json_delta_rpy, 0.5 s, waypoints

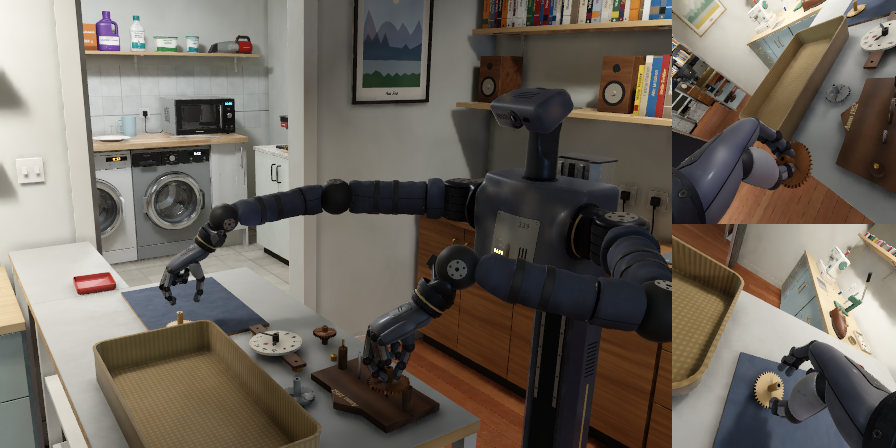R 735 -487 99, -1 1 -100, 93 -36 -1, 40, tips 15 19 124, 24 75 125, 6 75 125, -10 40 66, -22 39 59. L 607 162 154, 0 0 -100, -85 53 0, 6, tips 14 -34 124, 24 -54 125, 6 -56 125, -10 -43 56, -22 -42 51. Base. Camera 1220 914 666, -54 -81 -25, -83 55 1

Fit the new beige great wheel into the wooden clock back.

{"right": {"position": {"x": 4.3, "y": -19.6, "z": -15.7}, "rotation": {"roll": -0.4, "pitch": -0.4, "yaw": -1.4}, "grip": 0.43, "thumb": {"thumb_x": 0.1, "thumb_y": -0.8, "thumb_z": 0.0}, "index": {"index_x": 0.0, "index_y": 0.1, "index_z": 0.0}, "middle": {"middle_x": 0.0, "middle_y": 0.5, "middle_z": 0.0}, "ring": {"ring_x": -0.1, "ring_y": 0.7, "ring_z": -0.8}, "little": {"little_x": 0.3, "little_y": 0.0, "little_z": -0.4}}, "left": {"position": {"x": 0.2, "y": 0.0, "z": -0.2}, "rotation": {"roll": 0.0, "pitch": 0.1, "yaw": 0.1}, "grip": 0.00, "thumb": {"thumb_x": 1.8, "thumb_y": -9.0, "thumb_z": -2.9}, "index": {"index_x": -1.3, "index_y": 4.6, "index_z": -1.5}, "middle": {"middle_x": -0.1, "middle_y": 3.7, "middle_z": -1.7}, "ring": {"ring_x": -0.2, "ring_y": -0.4, "ring_z": 0.6}, "little": {"little_x": 0.5, "little_y": 0.0, "little_z": 0.4}}}
